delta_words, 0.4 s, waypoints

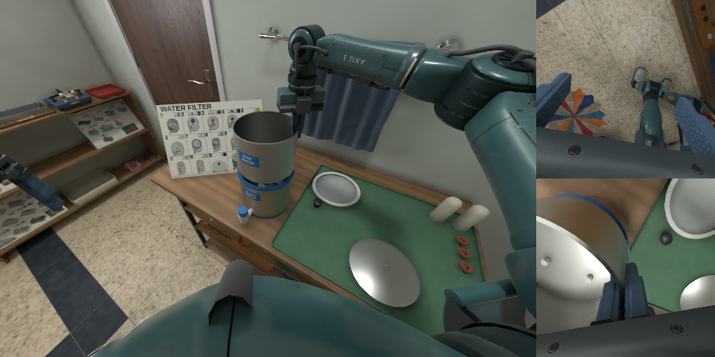R 81 275 464, 0 100 1, 99 0 12, 3. L -439 259 181, 0 100 1, 95 0 31, 110. Base. Head -8 45. Camera 563, 0 70 71, 100 0 0

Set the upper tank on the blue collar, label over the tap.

R left 2 down 3 ccw 1 tipleft 1 close 2 L near 1 E500500
